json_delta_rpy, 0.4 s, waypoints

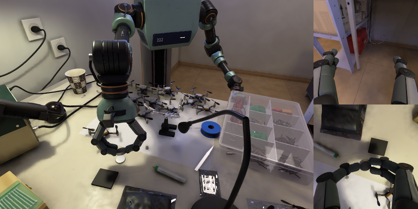R 699 -423 789, 26 -9 -96, -33 -94 0, 19, tips 0 -21 130, 12 14 130, -12 16 130. L 438 297 544, 82 -47 -33, -50 -87 -3, 126, tips 0 75 145, 12 -74 147, -12 -74 147. Camera 1019 -450 1134, -78 31 -55, 37 93 -1

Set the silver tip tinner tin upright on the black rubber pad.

{"right": {"position": {"x": 17.2, "y": -38.0, "z": -17.3}, "grip": 0.03, "thumb": {"thumb_x": 0.0, "thumb_y": 2.6, "thumb_z": -1.1}, "index": {"index_x": 0.0, "index_y": -2.6, "index_z": -1.4}, "middle": {"middle_x": 0.0, "middle_y": -4.6, "middle_z": -2.5}}, "left": {"position": {"x": 0.0, "y": -0.1, "z": -0.3}, "rotation": {"roll": 0.0, "pitch": -0.1, "yaw": 0.0}}}
